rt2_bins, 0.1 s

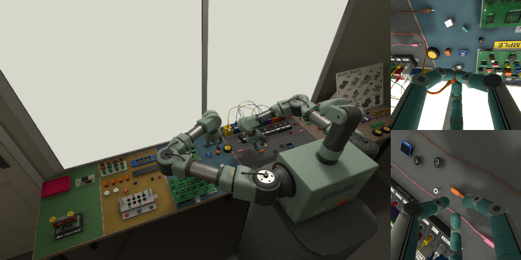R 488 -103 69, -1 -48 -88, 6 88 -48, 25, tips 0 -21 147, 18 10 147, -18 10 147. L 496 202 203, 28 -19 -94, -37 88 -29, 5, tips 0 9 144, 11 -4 145, -11 -4 145. Base. Camera -305 588 1099, 70 -25 -67, -35 -94 -2

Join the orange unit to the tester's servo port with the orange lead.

0 128 128 128 127 128 128 210 128 128 128 128 128 128 128 128 128 128 128 128 128 128 128 249 128 128 128 128 128 128 128 128 128 128 128 128
